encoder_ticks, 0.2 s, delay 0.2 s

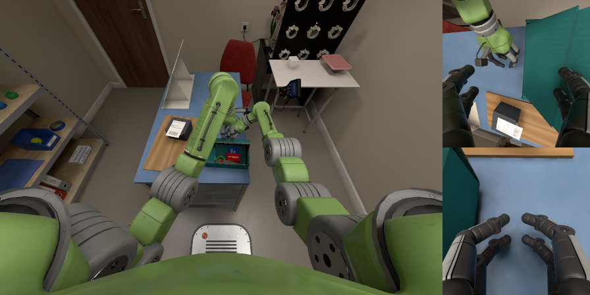R joints 0 37 29 12 71 -94 23, 655 -28 870, 4 67 -74, 100 -6 0, 16, tips 18 -16 147, 18 16 147, -18 16 146, -18 -16 147. L joints -27 -4 87 38 44 -129 68, 551 -34 1069, 31 -12 -94, -94 6 -32, 120, tips 19 68 146, 18 -68 146, -18 -68 147, -18 68 147. Torso joints 739. Base. Head 0 57. Camera 104 -1 1572, 54 0 -84, 0 -100 0
2046,2472,2375,2187,2860,976,2309,16,18,-16,147,18,16,147,-18,16,146,-18,-16,147,1736,2008,3042,2485,2545,584,2823,120,19,68,146,18,-68,146,-18,-68,147,-18,68,147,739,0,0,2048,2049,2699

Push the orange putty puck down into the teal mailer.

2046,2472,2376,2187,2860,976,2309,16,18,-16,147,18,16,146,-18,16,146,-18,-16,146,1748,2088,2998,2459,2525,610,2793,120,19,68,147,18,-68,146,-18,-68,146,-18,70,146,739,0,0,2048,2049,2699
